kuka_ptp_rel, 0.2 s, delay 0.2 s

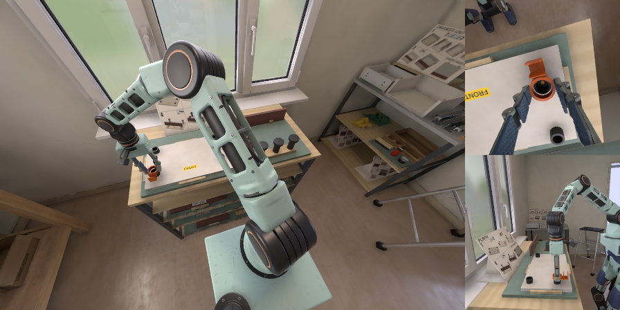R joints -14 49 39 86 -35 58 63, 469 346 87, 0 -2 -100, 1 100 -2, 47. Torso joints 427. Base. Head -17 52. Camera -8 113 677, 59 -18 -79, -30 -95 0

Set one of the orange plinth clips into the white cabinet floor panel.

PTP_REL {A1 -0.34, A2 0.84, A3 -0.61, A4 0.14, A5 -0.44, A6 -1.03, A7 0.27}
GRIP(35.6)
